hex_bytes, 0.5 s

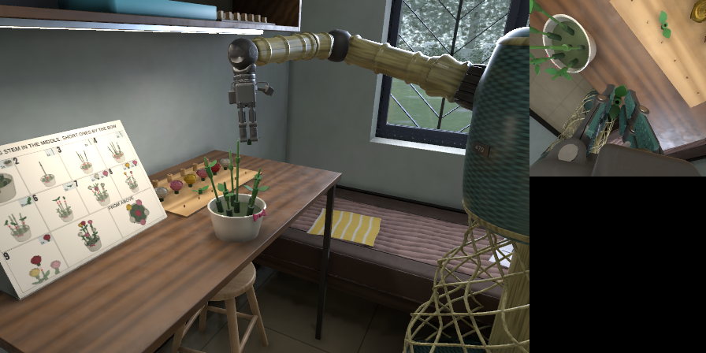R -41 277 1116, 9 98 -15, -3 16 99, 20. Camera 493, 1 34 94, 100 -2 0

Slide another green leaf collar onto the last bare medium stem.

9392B16D08CD7E3B37FFF
